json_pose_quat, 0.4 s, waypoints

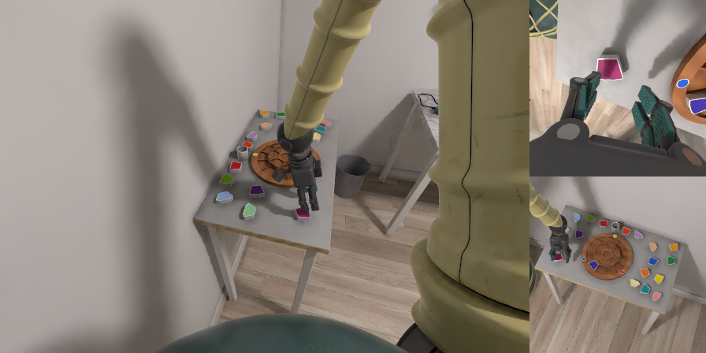R 530 -295 65, -10 -25 -96, 92 -39 0, 63. Base. Camera 127 -25 608, 68 -22 -70, -30 -95 0
{"arm": {"position": [0.530, -0.295, 0.065], "rotation": [0.078, 0.825, 0.548, -0.114], "gripper": 0.063}, "base": [0.000, 0.000, 0.000]}

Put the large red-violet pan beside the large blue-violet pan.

{"arm": {"position": [0.513, -0.287, 0.060], "rotation": [0.074, 0.812, 0.569, -0.111]}}
